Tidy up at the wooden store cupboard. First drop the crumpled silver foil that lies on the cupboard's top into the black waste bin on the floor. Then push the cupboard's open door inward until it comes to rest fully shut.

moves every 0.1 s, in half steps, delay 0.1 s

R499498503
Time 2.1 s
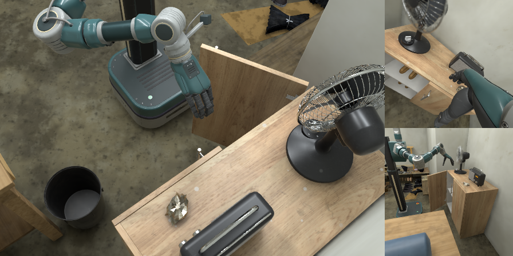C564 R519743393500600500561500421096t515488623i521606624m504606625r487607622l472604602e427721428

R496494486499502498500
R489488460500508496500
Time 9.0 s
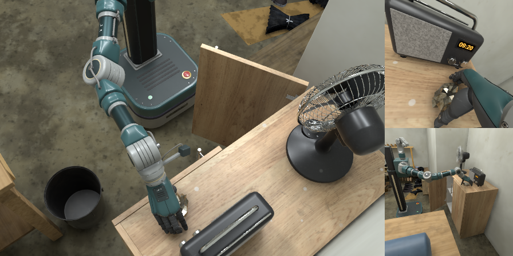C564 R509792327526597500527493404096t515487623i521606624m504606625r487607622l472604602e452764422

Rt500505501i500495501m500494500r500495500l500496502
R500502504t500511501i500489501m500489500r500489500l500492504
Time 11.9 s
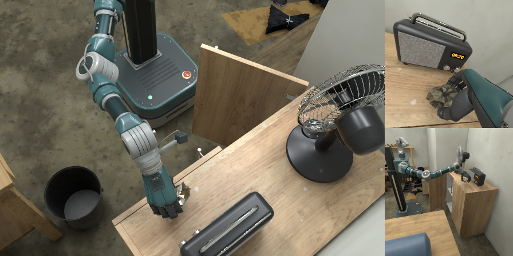C564 R506778331526597499527492404056t516506624i521578625m504578625r487575622l472574609e446760422

R502498503
hold
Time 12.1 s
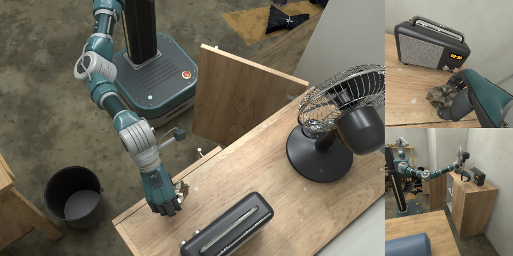C564 R506778331526597499527492404056t516506624i521578625m504578625r487575622l472574609e446760422

R486496511500502500500
R459496525501506502500
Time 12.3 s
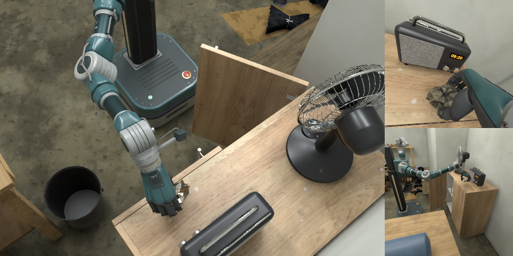C564 R506777331526597499527492404056t516506624i521578625m504578625r487575622l472574609e445760422

R430498538500510504500
R410498548500512504500
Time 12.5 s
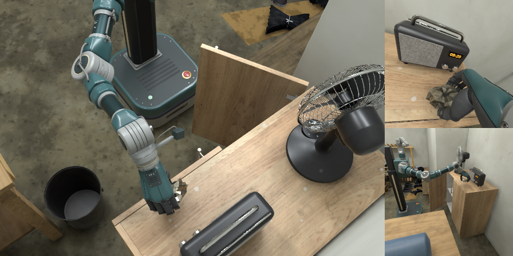C564 R501777334525597499525493403056t516506624i521578625m504578625r487575622l472574609e437762424

R403498552502512503500
R399496554502512503500e401506534
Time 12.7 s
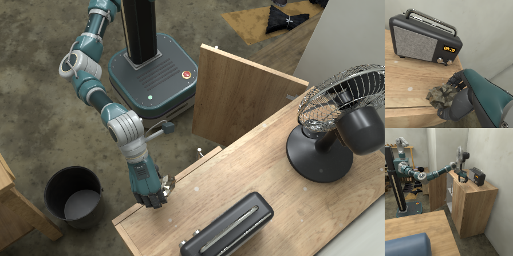C564 R491777339523597498520493402056t516506624i521578625m504578625r487575622l472574609e426763427

R400498556503514505500e406502541
R399500554503514505500
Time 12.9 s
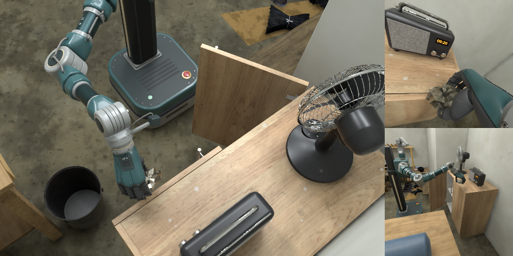C564 R480777344522598497516493401056t516506624i521578625m504578625r487575622l472574609e416763431

R401506553503512505500
R400516551503512505500
